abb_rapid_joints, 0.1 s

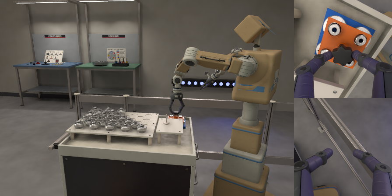R joints 99 48 -115 120 -60 -46 -105, 480 -322 161, 66 -11 -74, -16 -99 0, 38, tips 0 -28 146, 0 27 147. L joints 105 22 -131 84 -54 16 -155, 449 255 100, 1 -1 -100, -62 -79 0, 36, tips 0 25 146, 0 -27 147. Torso joints 568. Base. Camera -233 1586 623, 56 -79 -27, -82 -58 0
T_ROB_R: MoveAbsJ [98.6,47.8,-115.2,120.2,-60.4,-46.1,-105.1], vmax, fine, tool0;
T_ROB_R: g_MoveTo 38.1;
T_ROB_R: Set_thumb [0.0,-27.8,145.5];
T_ROB_R: Set_index [0.0,26.9,146.6];
T_ROB_L: MoveAbsJ [104.6,21.6,-131.4,84.4,-54.2,15.8,-154.7], vmax, fine, tool0;
T_ROB_L: g_MoveTo 35.6;
T_ROB_L: Set_thumb [0.0,25.5,145.8];
T_ROB_L: Set_index [0.0,-26.7,147.0];
Set_torso [568.2];
Set_base [0.0,0.0,0.0];

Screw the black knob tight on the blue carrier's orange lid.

T_ROB_R: MoveAbsJ [98.6,47.8,-115.2,120.1,-60.3,-46.1,-105.2], vmax, fine, tool0;
T_ROB_R: g_MoveTo 37.9;
T_ROB_R: Set_thumb [0.0,-27.7,145.5];
T_ROB_R: Set_index [0.0,26.9,146.5];
T_ROB_L: MoveAbsJ [103.2,22.5,-128.1,83.5,-57.3,15.1,-140.9], vmax, fine, tool0;
T_ROB_L: g_MoveTo 42.7;
T_ROB_L: Set_thumb [0.0,30.4,145.8];
T_ROB_L: Set_index [0.0,-30.7,147.0];
